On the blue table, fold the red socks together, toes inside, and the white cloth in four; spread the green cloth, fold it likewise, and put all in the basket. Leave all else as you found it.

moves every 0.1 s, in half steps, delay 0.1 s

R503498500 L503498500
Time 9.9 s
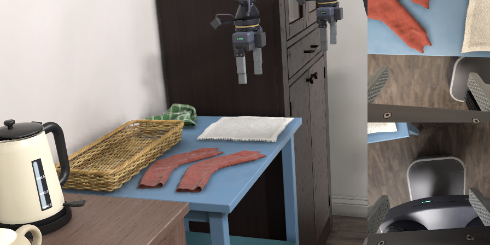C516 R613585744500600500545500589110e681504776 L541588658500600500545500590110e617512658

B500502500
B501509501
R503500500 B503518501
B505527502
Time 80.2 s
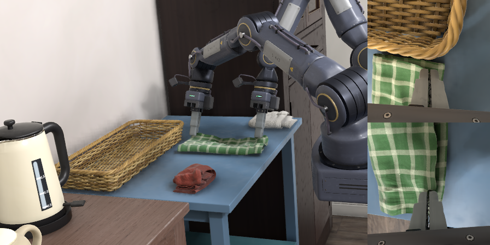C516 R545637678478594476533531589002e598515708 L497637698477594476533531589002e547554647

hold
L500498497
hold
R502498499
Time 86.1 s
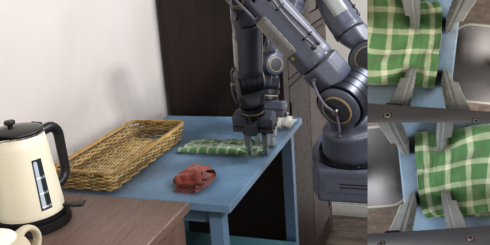C516 R549641672487597478408496539034e593522715 L542641656508596528593503462035e536521594

R487504506 L485506504
R491506505499500498490 L490506503499500498493
R494506502500500497494 L491506502499500498494
R495506504500500497494 L493506501
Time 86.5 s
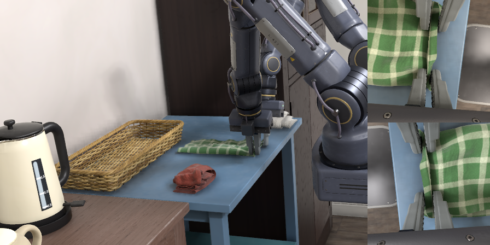C516 R546641673486596477408496539012e592522716 L540641657508596529593504463007e535522594

R497506502499500498494
hold
R498506501500500500500
hold
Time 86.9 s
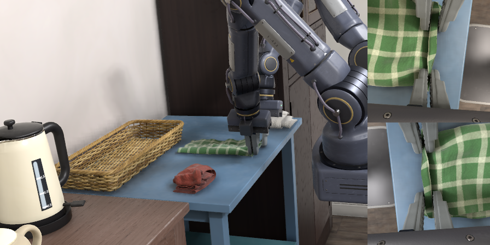C516 R546641674487596477408497539012e592523717 L539641657508595529593503463004e534522594

R501504502500500500495
R501500502 L499500498
R497484502500500497500 L493484501
R488464507 L485466504499500498500
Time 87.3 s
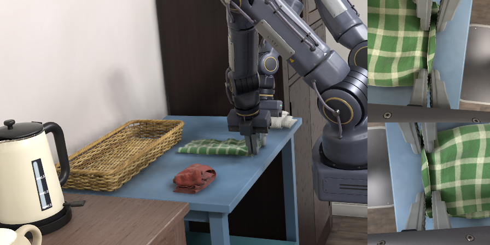C516 R545641674487596477408497538008e592523717 L539641657508596528593503463004e534522593

R476442512499500496500 L475442507498502497500
R464432516499498496500e527498517 L464430513496502495500
R446430522498498494500 L443430522
R428436532 L427438530499500496500
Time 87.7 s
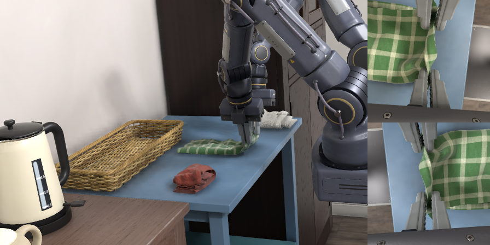C516 R539629676490597476407500538004e598522720 L533629660511596527592500462003e534521585

R413452536499498496500 L413452536499502496500
R409472540499498496500 L407470538498502494500
R406498539498498494500 L406498539
R412520537496498495500 L412522537498500497500
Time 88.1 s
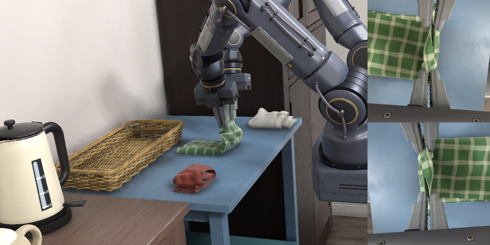C516 R524621683493597475407503537004e592526721 L517621666514596526592497461003e529525586

R419538534498498497500 L419538534498500497500
R428546532500498497500 L428546529499500496500
R443550525500500497500 L443550522
R460550517 L458550515499500498500
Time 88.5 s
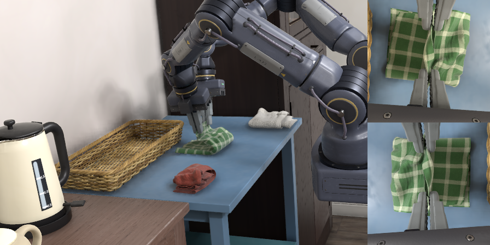C516 R507627690497596473407507535004e578539723 L500627673518595524592493461003e519538595

R476544512500500500500 L475544510
R483536508 L483536508
R492520503 L492518503500500500500
R498506501500500500500 L499506498
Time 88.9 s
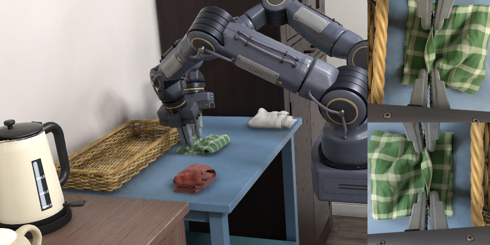C516 R500637693499596473407509535004e571547723 L493637676519595523592492461003e515546600

hold
hold
R503500500500500500514 L502498499506498511515
R503496500502502499500 L502496499508494519500
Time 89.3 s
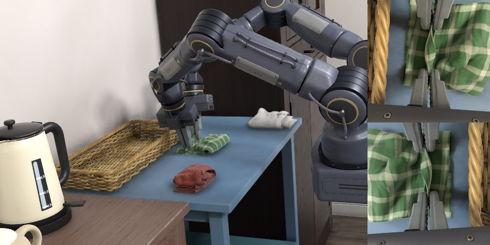C516 R499638693499596473407509535004e570548723 L493638676519595523592491461003e515547600

R503482498504510499500 L500478500505494516500
R506466498506522498500 L497462500
R520456497508538497500 L498454497500490500500
R540458496512552496500 L501458492498480497500
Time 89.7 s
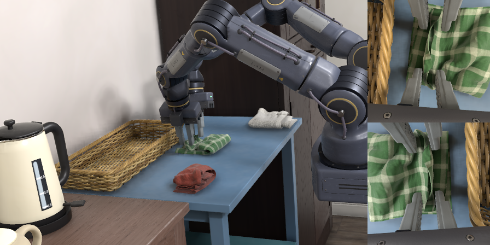C516 R500635693498597475410509542018e571545721 L492634676509596527593501464018e518541598

R563466496515564493500 L508470484495470497500e514476492
R577476497517572492500 L511482478493462495500
R581482499517574492500 L511490478493456495500
R584482502517574492504 L512492480492452493504
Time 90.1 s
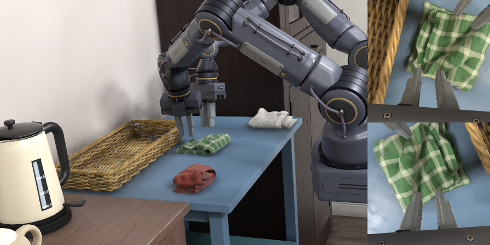C516 R511628693493599486436506576018e581530715 L493628674506596526598498482018e521536596

R588486517515572493500 L512494483489444493500
R590492533515568493510 L513494487488434492511
R587498548512558493500 L512498496488430492500
R582500558511548494506 L510500500487426490507
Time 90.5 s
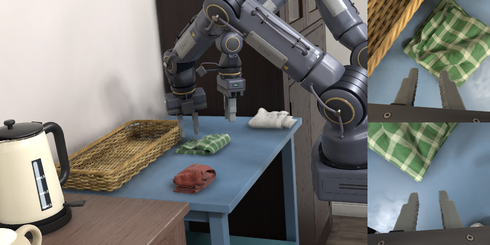C516 R528625696494600501481498598028e592518707 L495627670502598521597493522029e527530598

R577502561509544495500 L508502501487424490500
R578504563511544494505 L507502502487424490506
R577504561511544494500 L507502502488426492500
R569502555509540495500 L508502501488432492503
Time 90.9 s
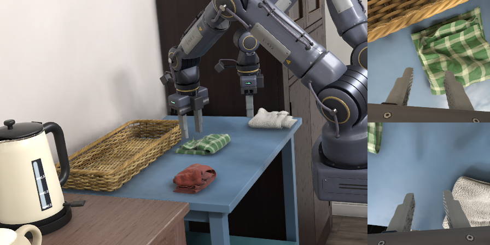C516 R545626709500600509514491599039e601513706 L497627671500599512572491569042e532528606

R555500543508530497500 L508500501492446493500
R539500530505520496500 L506500501493464495500
R521500514503510498500 L502500499496482498500
R508500504502504499503
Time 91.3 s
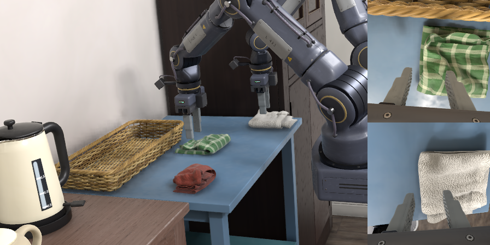C516 R556627718505599513536486592039e607511706 L498628671502600506540494592045e535528612

hold
hold
hold
hold
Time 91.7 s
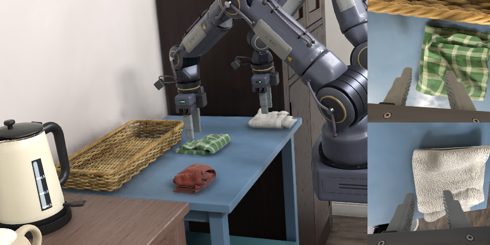C516 R557627719506599514537485592041e607511706 L498628671502600505537495593045e535528613

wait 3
R500516497e489508509 L500516500502498499500
R499536496500498500500 L498536501
R499554496500496500500 L498554501
R499556496 L498556501
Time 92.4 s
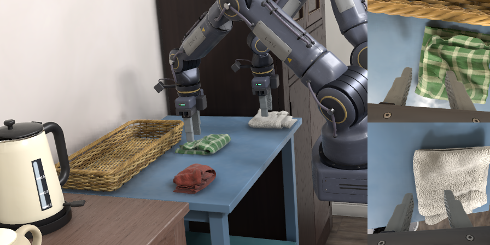C516 R557630719506599514537485592042e605513707 L498631671502600506537494593045e534530614

R502548496 L500548500
R502534496 L500534500
R502518496 L502518499
R502508499500500500490 L502506499500498500489
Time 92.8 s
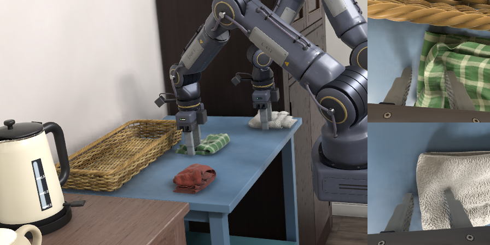C516 R556640718505599514536485592042e597516709 L497641672502600505537494593045e531535617

R504506502498500501500 L504502502
R505506506498500501480 L506502508500500500478
R506506511 L507502512
R506506508497500500490 L506504511500500500476
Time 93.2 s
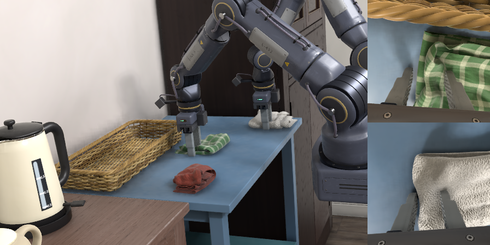C516 R557640719505599515536484592024e596516709 L498641673502600506536494593036e531535618

R507508509497500500490 L506504508
R506510511498500501492 L507504509497500500494
R507508512500500500492 L509504511497500500494
R509510511500500500494 L507506509
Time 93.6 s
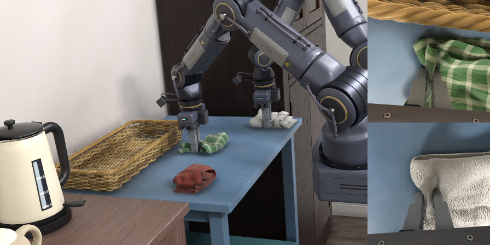C516 R557640720505599514535485592012e598516710 L498641675502600506536494593006e532535619

R507512509499500498495
hold
hold
L504504502
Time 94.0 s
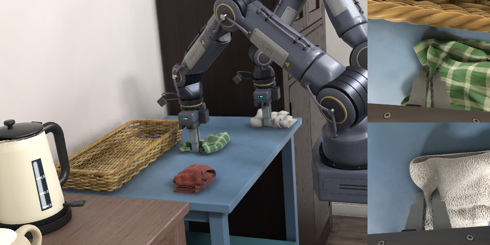C516 R557639721505599513535486593009e598516710 L499641676502600505536494593005e532536620

hold
R507508505 L504500502
R509492508497500502500 L505482506
R510472513494500505500 L507462509497500502500
R510446515489500506500 L507436512497500505495
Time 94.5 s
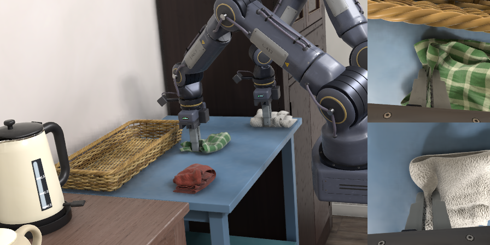C516 R558638722504599513535487593008e600516710 L499640676502600505536494593004e533536620

R504424512486500508500 L504420512497502505500
R489414509487500510500 L495412507497502505500
R470412501492500512500 L483408501497500505500
R444414491496502511500 L467408488499500506500
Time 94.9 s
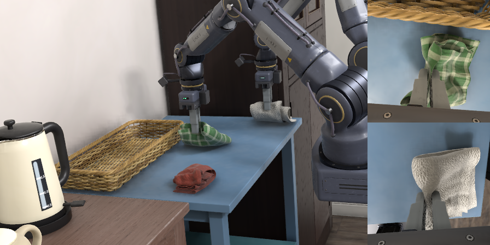C516 R558625725499600504536496593008e614512710 L500626679499600502537498593003e538530619

R425418483500502510500 L454410478501500504500
R414424479503502510500 L445416472502500506500
R413428477503502510500 L442418472502500506500
R409436478503502510500 L441428471502502506500
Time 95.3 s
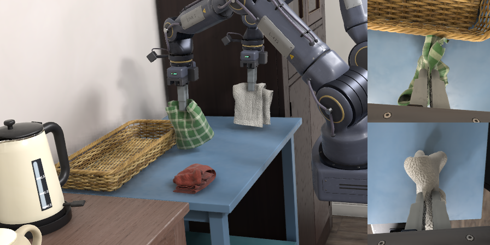C516 R544609723492600504537500593008e616510708 L491607676495600503537499593003e539526614

R401446479503500510500 L438438470502502506500
R395464481504500512500 L435458473502502506500
R389476483504502512500 L432472475503500508500
R385490484503502510500 L430490476503500508500
